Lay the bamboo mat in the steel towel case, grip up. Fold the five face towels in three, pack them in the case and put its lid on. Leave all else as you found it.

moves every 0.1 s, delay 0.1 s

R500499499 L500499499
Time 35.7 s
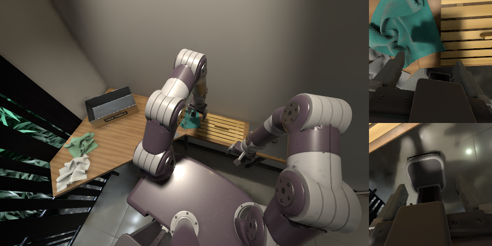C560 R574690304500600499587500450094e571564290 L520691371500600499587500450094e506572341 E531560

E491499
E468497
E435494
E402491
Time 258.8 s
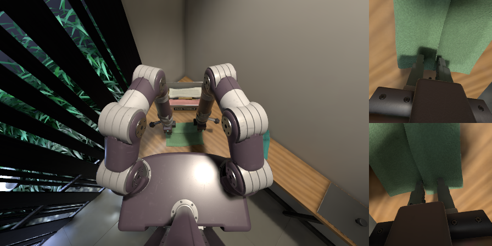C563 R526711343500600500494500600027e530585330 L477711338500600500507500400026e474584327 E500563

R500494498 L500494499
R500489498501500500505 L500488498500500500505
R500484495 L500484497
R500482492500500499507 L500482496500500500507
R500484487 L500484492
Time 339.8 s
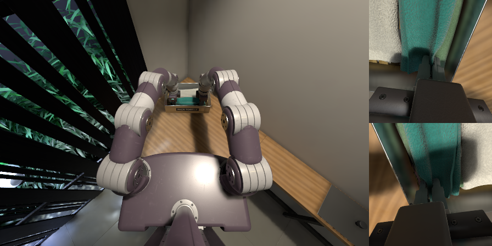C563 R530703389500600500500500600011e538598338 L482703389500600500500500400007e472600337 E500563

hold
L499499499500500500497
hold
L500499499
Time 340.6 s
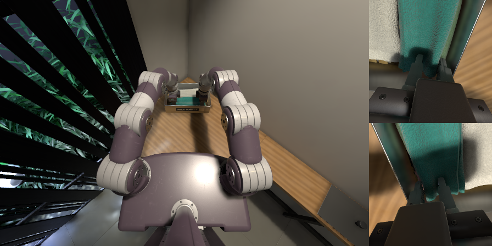C563 R530703389500600500500500600029e538598339 L482703389500600500500500400029e472599337 E500563

hold
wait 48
R500495499 L500495499
R500490499500500500503 L500490500500500500503
R500484500 L500483500
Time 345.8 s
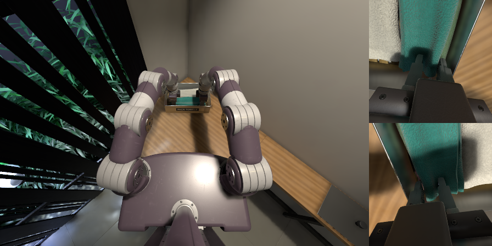C563 R530702389500600500500500600029e538597338 L482702389500600500500500400029e472599337 E500563

R500478500500500500506 L500478499500500500505
R500473500501500500500 L500474499501500500500
R500471498502500500505 L500472498502500500505
R500468497503500500500 L500468497503500499500
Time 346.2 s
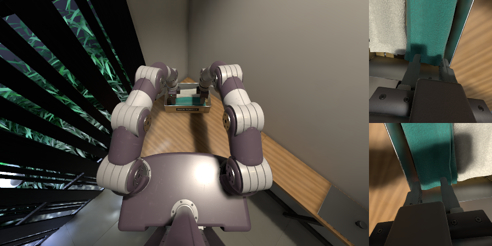C563 R530693389500600501500499600042e539591337 L482693389500600501500501400042e472592335 E500563

R500467497503500501503 L499467496503500499503
R500471497 L499470497
R500478497501500500500 L500478497501500500500
R500487498 L500488499
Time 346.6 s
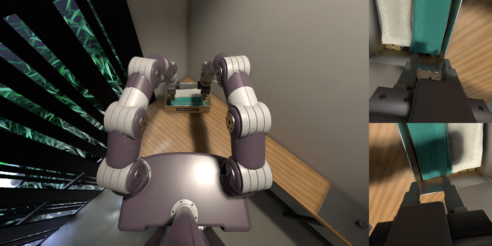C563 R530681389499600505500495600045e539579333 L482680388501600505500505400045e471581332 E500563

L500496499
hold
hold
R505497490500501500503 L499494496501499500503
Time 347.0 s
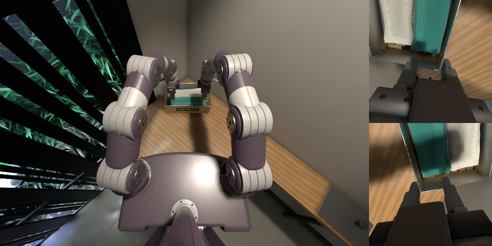C563 R530679388499600505500495600045e539577332 L482679388501600505500505400045e471579331 E500563

R511495481499503500506 L498488492502498499511
R519492470499504500500 L497481488503496499500
R525491462498505500504 L496478486503495499507
R528490459498506500500 L496476486504495499500
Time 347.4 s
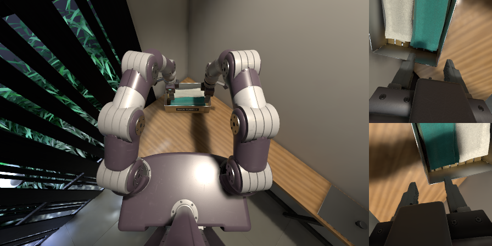C563 R536677380499600504504496600055e542572329 L481674385502600508504508400063e470573328 E500563

R529492459497507500505 L496478487504496498507
R529494460497506499500 L496481489504496498500
R530496461497506499500e516487481 L496484489503495499503e496487484
R530498461498506500500 L497485490503496499500
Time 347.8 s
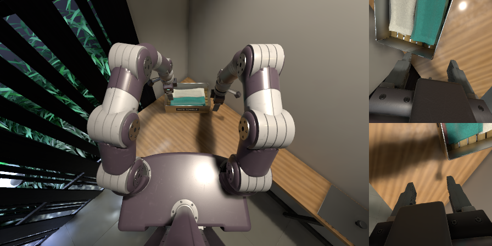C563 R549674364500600501513499599060e549562321 L480665380503599515511514402073e468563321 E500563

R531499461499507500503 L498486490502496499504
R532498462499507499500 L497486491502497499500
R533500462499507499500 L497489491502497499504
R534500463499506499500 L497489492502497499500
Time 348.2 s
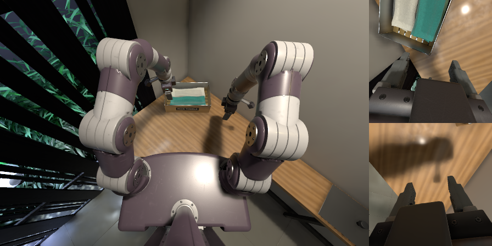C563 R562672349500600500522500597063e556555313 L479658377504598519517518403081e467556315 E500563

R535499464500506499504 L497490492502496499503
R536499465500506499500 L497490492502496499500
R536499465499507500500 L498491493502497499504
R537499465499507500500 L498493493502497499500
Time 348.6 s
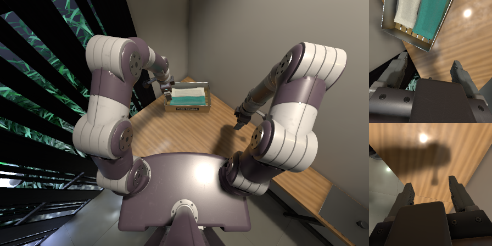C563 R577672335500600501531500595067e565552306 L478654374504597522522520405088e466552311 E500563

R537500467499506499503 L498494494502497499500
R531500473499505499500 L498496496502497499500
R522499480500504499500 L498497497502498499500
R512499489
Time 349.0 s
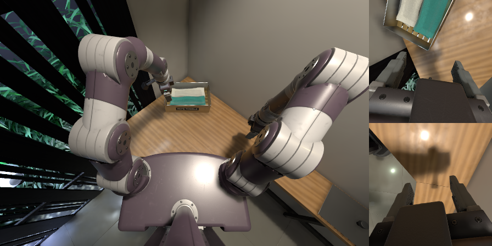C563 R590672323499600500539500592070e574551300 L477652372505597525526523406088e465550308 E500563

hold
R501499499499500499500
hold
hold
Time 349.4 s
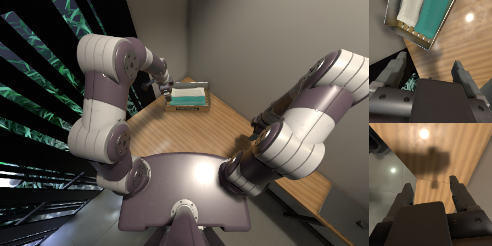C563 R592672321500600500540500592070e576551298 L477652372505597526527523407088e465549307 E500563

hold
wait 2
L498499499
hold
hold
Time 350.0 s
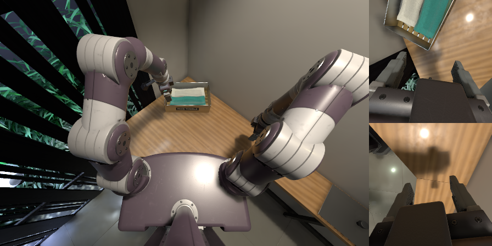C563 R592672321500600500540500592070e576551298 L477652372505597526527524407088e465549307 E500563

hold
B499497497
B497488490
B494475479
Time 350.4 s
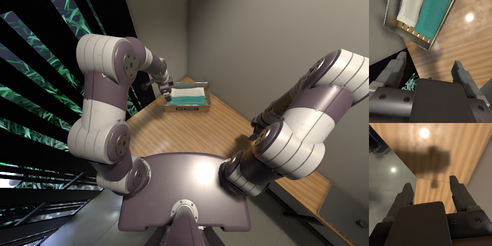C563 R593672321500600500540500592070e576551298 L477652372505597526527523407088e465549307 E500563

B490463469
B486452459
B484444452
B482439448
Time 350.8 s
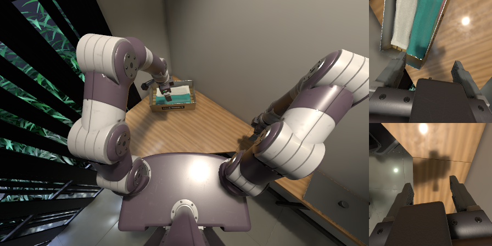C563 R593672321500600500540500592070e573551299 L478652372505597526527523407088e462549306 E500563

B481438446
B482439447
B484443450
B486450457
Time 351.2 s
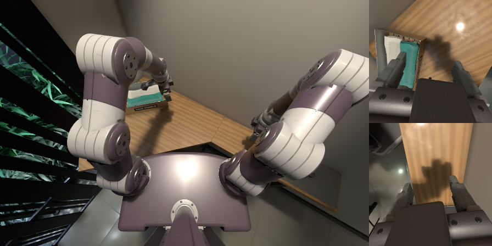C563 R592672321500600500540500592070e571551300 L477652372505597526527524407088e460549307 E500563

B488460465
B492471475
B496484486
hold
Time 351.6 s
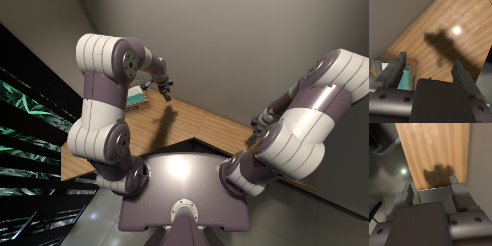C563 R591672322500600500540500592070e572551299 L475652372504597526527524407088e461549307 E500563

hold
hold
hold
hold
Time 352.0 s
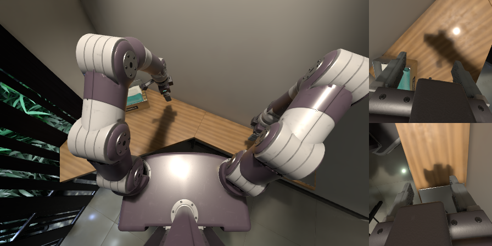C563 R593672321500600500540500592070e577551298 L477652372505597526527523407088e465549307 E500563

hold
hold
hold
hold
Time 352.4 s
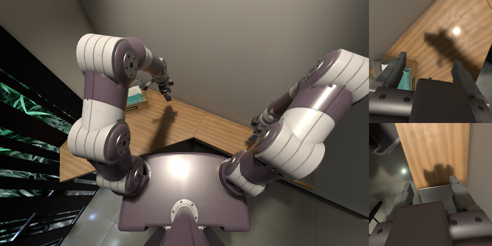C563 R592672321500600500540500592070e575551298 L477652372505597526527524407088e464549307 E500563

hold
R511499494
R524499489
R537500484
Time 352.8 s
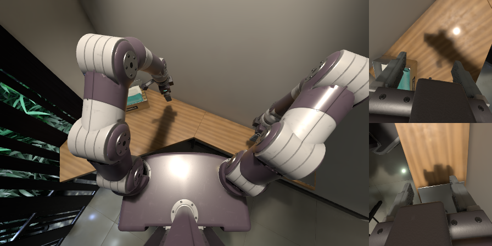C563 R596672320500600500540500592070e577551298 L477652372505597526527523407088e465549307 E500563

R545501481500500500497
R549501480
R548501480
R545502481
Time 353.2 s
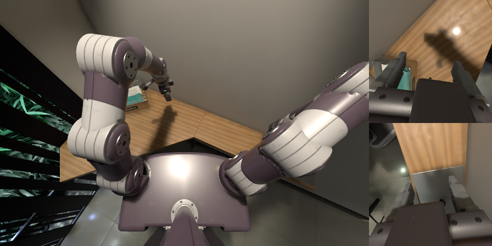C563 R614673314499600500540500592067e587553293 L477652372505597526527524407088e464549307 E500563

R542503482
R539503483499501498500
R537504484
R535504485
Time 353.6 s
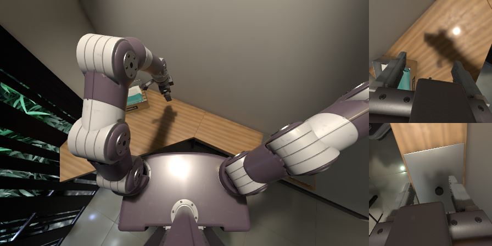C563 R631674308499600500540500591067e597558289 L477652372505597526527523407088e464549307 E500563

R532505486
R529506488
R526506489
R523506490
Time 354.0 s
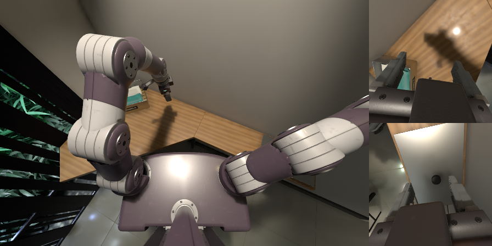C563 R644677303499600500541500591067e605564287 L477652372505597526527524407088e464549307 E500563

R521507491500500499497
R517508492
R515508493
R512510494
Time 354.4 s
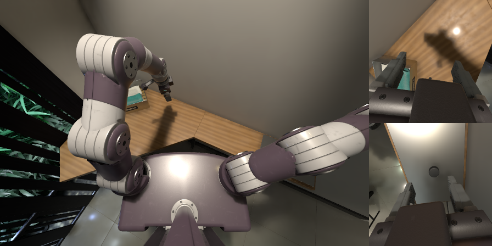C563 R653681300500600500540500591064e610569285 L477652372505597526527524407088e464549307 E500563

R509514495
R507519496
R506522496
R504520497
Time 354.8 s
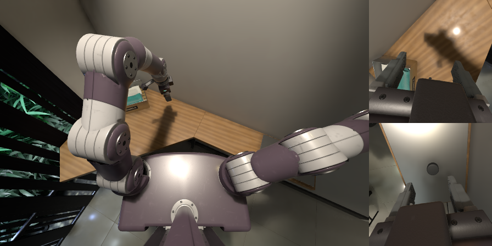C563 R657688298500600500540500591064e614576284 L477652372505597526527524407088e464549307 E500563

R502514498
R500507499
hold
hold
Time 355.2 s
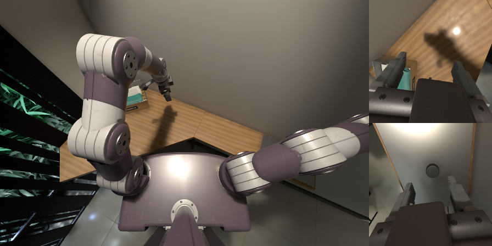C563 R658694298500600500541500591064e617581285 L477652372505597526527524407088e464549307 E500563

hold
hold
R499504500
R499511501501500500494
R499518503
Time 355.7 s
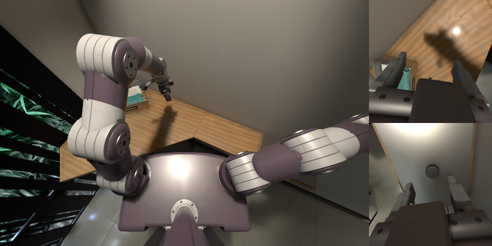C563 R658695298500600500540500591063e617582285 L477652372505597526527524407088e464549307 E500563

R499522503500501500497
R499522502
R499520501
R499518500
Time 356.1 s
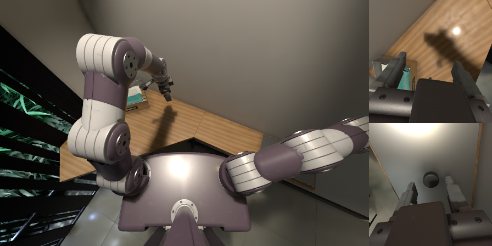C563 R658704299500600500541500591055e619589286 L477652372505597526527524407088e464549307 E500563

R498516499
R499514499
R499513499
R500509499
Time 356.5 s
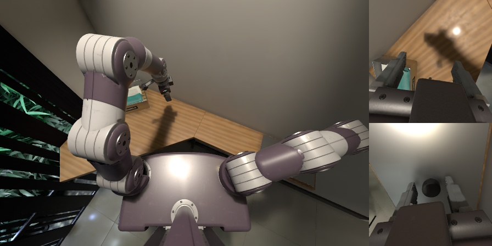C563 R658711300500600500541500591055e621595287 L477652372505597526527524407088e464549307 E500563

R499506499
hold
hold
hold
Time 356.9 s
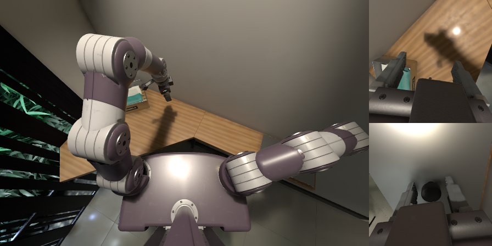C563 R658714299500600500541500591055e621598287 L477652372505597526527524407088e464549307 E500563

hold
hold
hold
R498498499
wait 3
R499499499500500500490
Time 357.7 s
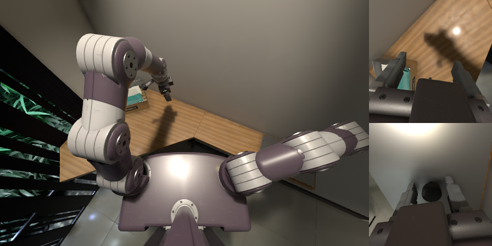C563 R658714299500600500541500591055e621598287 L477652372505597526527524407088e464549307 E500563

R499500499
hold
hold
R499499500500500500491
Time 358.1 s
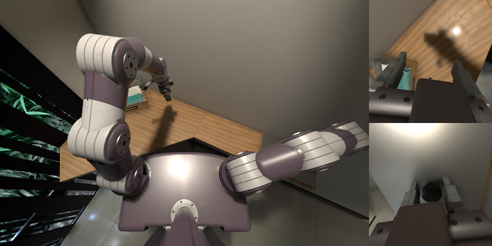C563 R658714299500600500541500591045e621598287 L477652372505597526527524407088e464549307 E500563

hold
hold
R500499499
hold
hold
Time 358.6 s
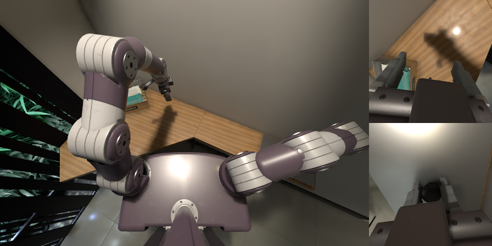C563 R658714300500600500541500591036e621598287 L477652372505597526527524407088e464549307 E500563

hold
R499499499500500500482
hold
hold
hold
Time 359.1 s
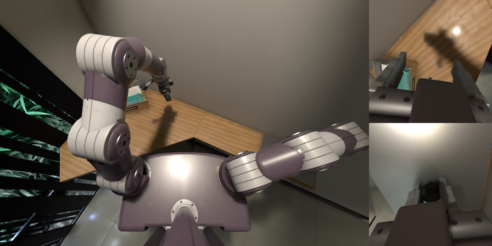C563 R658714299500600500541500591033e621598287 L477652372505597526527524407088e464549307 E500563

R499499499501500500490
R499499499501500500490
R499499499500500499490
hold
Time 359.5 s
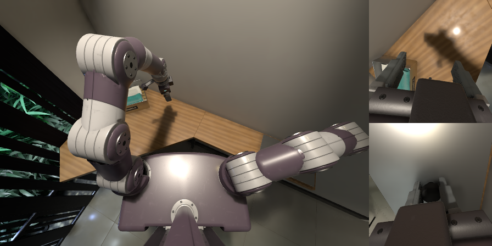C563 R658714299499600500541500591033e621598287 L477652372505597526527524407088e464549307 E500563

hold
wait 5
R499497499
R499494499
R499490499
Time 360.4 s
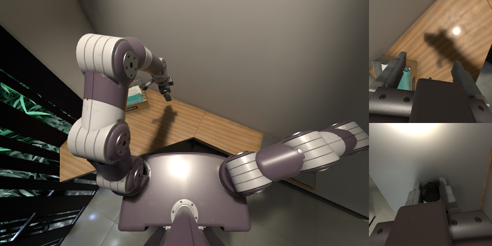C563 R658714299500600500541500591033e621598287 L477652372505597526527524407088e464549307 E500563

R498486498
R497484496
R497481493
R495479491
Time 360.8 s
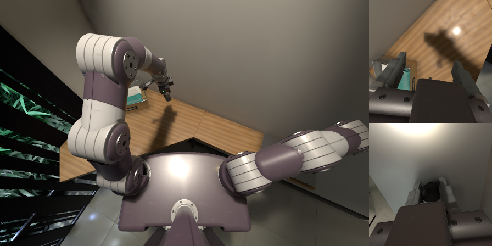C563 R657710299500600500541500591033e620594286 L476652372505597526527524407088e464549307 E500563

R494479489
R493482490
R494486492
R497491495
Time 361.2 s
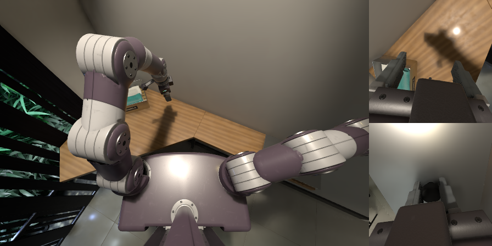C563 R655702295500600500541500591033e618586284 L476652372505597526527524407088e464549307 E500563

hold
hold
R499498499
R498497499
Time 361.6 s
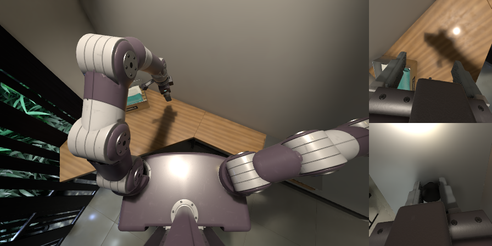C563 R655701294500600500541500591033e618585283 L476652372505597526527524407088e464549307 E500563

R495492498
R490486498
R484478498
R478474498500501501500
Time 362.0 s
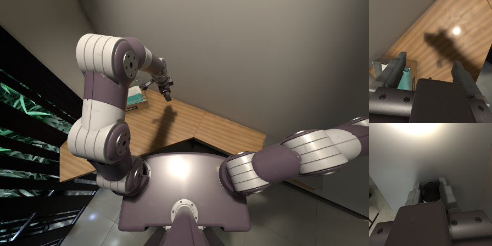C563 R652698294501600500541500591033e616582283 L476652372505597526527524407088e464549307 E500563

R475473499
R473477500500501501500
R472482502500501500500
R470487503
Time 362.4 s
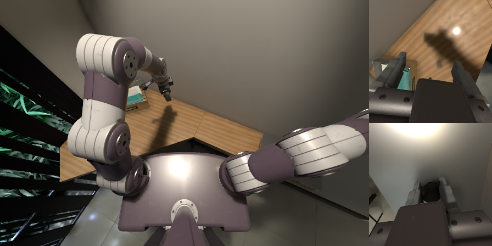C563 R642688293500600500543500590033e610571282 L477652372505597526527523407088e464549307 E500563

R469490504500501501500
R467491505
R465491505
R463491507501501500500
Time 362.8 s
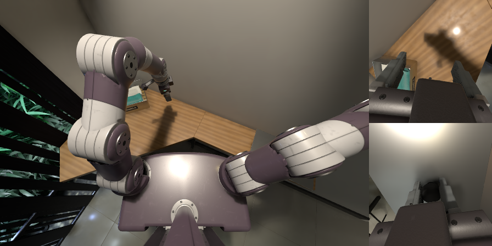C563 R629684295500600500544500590033e603564284 L477652372505597526527524407088e464549307 E500563

R462492508
R460493509
R458493511500500501500
R456494512500501501500
